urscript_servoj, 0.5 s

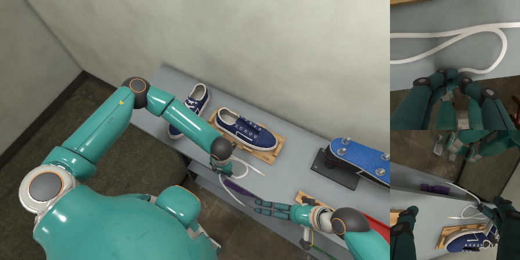R joints 59 93 -69 128 109 -50 -76, 311 -241 904, -4 47 -88, -40 80 45, 126, tips 0 -75 146, 12 74 147, -12 74 147. L joints 88 27 -95 100 -102 67 -7, 357 -7 796, 0 -1 -100, -19 -98 1, 0, tips 0 5 144, 12 -3 146, -12 -3 145. Torso joints 485. Base. Camera 144 -131 1693, 31 31 -90, 54 -84 -10
servoj([1.0226, 1.6266, -1.2083, 2.2286, 1.8983, -0.8790, -1.3317]) # right
rq_move(0) # right
set_thumb([0.000, -0.075, 0.146]) # right
set_index([0.012, 0.074, 0.147]) # right
set_middle([-0.012, 0.074, 0.147]) # right
servoj([1.5312, 0.4785, -1.6661, 1.7529, -1.7722, 1.1757, -0.1288]) # left
rq_move(255) # left
set_thumb([0.000, 0.005, 0.144]) # left
set_index([0.012, -0.003, 0.146]) # left
set_middle([-0.012, -0.003, 0.145]) # left
set_torso([0.485])
set_base([0.000, 0.000, 0.0000])

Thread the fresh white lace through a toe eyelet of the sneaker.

set_thumb([0.000, -0.075, 0.145]) # right
set_index([0.012, 0.072, 0.146]) # right
set_middle([-0.012, 0.072, 0.146]) # right
servoj([1.5304, 0.4770, -1.6669, 1.7499, -1.7728, 1.1759, -0.1297]) # left
set_thumb([0.000, 0.000, 0.142]) # left
set_index([0.012, 0.000, 0.144]) # left
set_middle([-0.012, 0.000, 0.144]) # left
set_base([0.000, 0.000, -0.0001])
